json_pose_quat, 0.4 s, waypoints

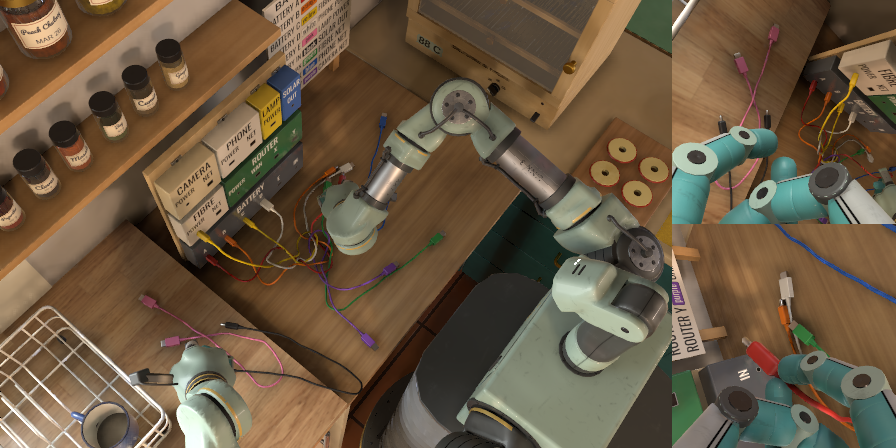R 556 -118 125, 51 -51 -69, -22 70 -68, 13, tips 0 27 99, 8 0 144, -9 1 144. L 486 339 298, 58 -27 -77, 70 -32 64, 20, tips 0 -28 100, 12 -7 146, -11 -7 146. Base. Camera 148 435 1333, 27 -36 -89, -77 -64 2
{"right": {"position": [0.556, -0.118, 0.125], "rotation": [0.208, -0.201, 0.898, -0.331], "gripper": 0.013, "thumb": [0.000, 0.027, 0.099], "index": [0.008, 0.000, 0.144], "middle": [-0.009, 0.001, 0.144]}, "left": {"position": [0.486, 0.339, 0.298], "rotation": [0.288, 0.790, 0.509, 0.184], "gripper": 0.020, "thumb": [0.000, -0.028, 0.100], "index": [0.012, -0.007, 0.146], "middle": [-0.011, -0.007, 0.146]}, "base": [0.000, 0.000, 0.000]}

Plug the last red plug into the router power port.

{"right": {"position": [0.569, -0.088, 0.149], "rotation": [0.309, -0.334, 0.847, -0.275], "gripper": 0.000, "thumb": [0.000, 0.027, 0.100], "index": [-0.005, 0.000, 0.137], "middle": [0.005, -0.002, 0.137]}, "left": {"gripper": 0.021, "thumb": [0.000, -0.028, 0.101], "index": [0.012, -0.008, 0.146]}}
